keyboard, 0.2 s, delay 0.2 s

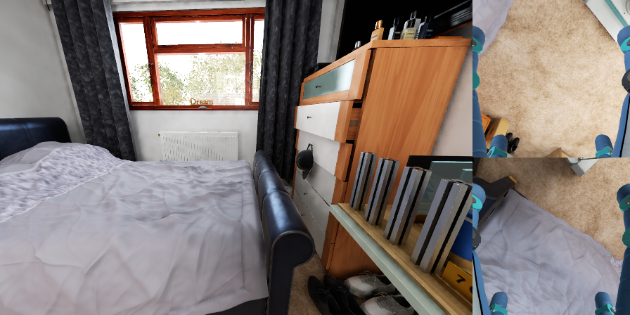R 3 -199 184, 0 100 0, -100 0 6, 126, tips 0 -73 123, 72 0 123, 0 72 123, -72 0 123. L -406 -110 186, 1 100 0, 100 -1 -5, 126, tips 0 73 123, 73 0 123, 0 -73 123, -73 0 123. Base. Head 3 16. Camera 266, 0 28 96, 100 0 0

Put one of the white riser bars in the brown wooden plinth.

L> f1 B 0 3 -4.7
